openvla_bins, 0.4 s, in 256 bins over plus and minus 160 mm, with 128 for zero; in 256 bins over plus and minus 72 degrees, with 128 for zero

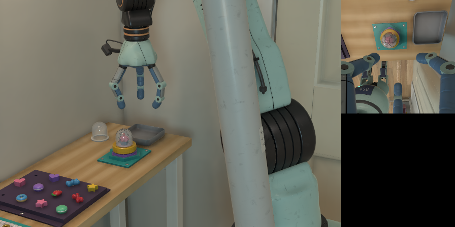R -75 -33 1366, 2 94 34, 87 -18 45, 75, tips 0 -46 147, 39 23 147, -39 23 147. Base. Camera 581, -1 -94 -34

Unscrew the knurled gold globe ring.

104 151 134 128 208 157 135 128 128 128 128 128 128 128 128 128 128 128 128
